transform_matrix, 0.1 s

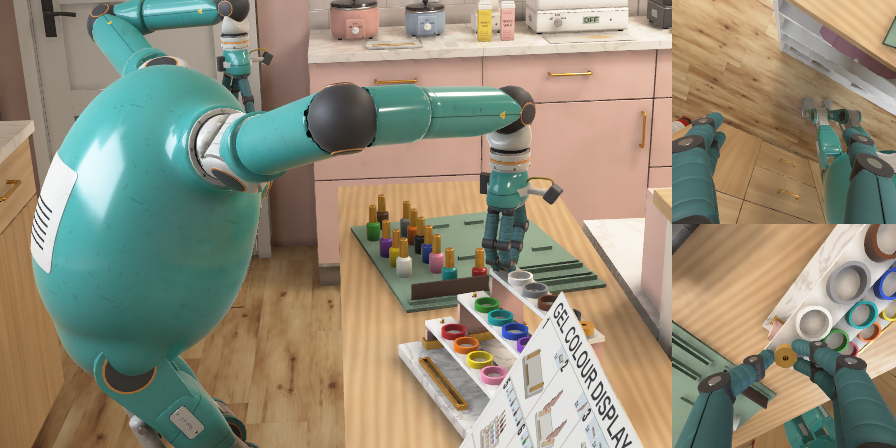R 399 -490 149, 0 0 -100, -84 -55 0, 19, tips 0 -19 146, 12 17 147, -12 18 146. L 265 349 218, 0 0 -100, 0 -100 0, 126, tips 0 75 145, 12 -74 147, -12 -74 147. Base. Camera -430 -1718 750, 38 86 -34, 91 -42 -4
right matrix: 0.546 -0.838 0.003 0.399 -0.838 -0.546 -0.003 -0.490 0.004 -0.001 -1.000 0.149; gripper: 0.019; thumb: 0.000 -0.019 0.146; index: 0.012 0.017 0.147; middle: -0.012 0.018 0.146
left matrix: 1.000 0.000 -0.001 0.265 0.000 -1.000 -0.002 0.349 -0.001 0.002 -1.000 0.218; gripper: 0.126; thumb: 0.000 0.075 0.145; index: 0.012 -0.074 0.147; middle: -0.012 -0.074 0.147
base: 0.000 0.000 0.000

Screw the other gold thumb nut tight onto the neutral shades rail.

right matrix: 0.741 -0.672 0.004 0.398 -0.672 -0.741 -0.002 -0.489 0.004 -0.001 -1.000 0.155; gripper: 0.024; thumb: 0.000 -0.022 0.145; index: 0.012 0.020 0.147; middle: -0.012 0.021 0.146
left matrix: 1.000 0.000 0.000 0.265 0.000 -1.000 -0.002 0.349 0.000 0.002 -1.000 0.218
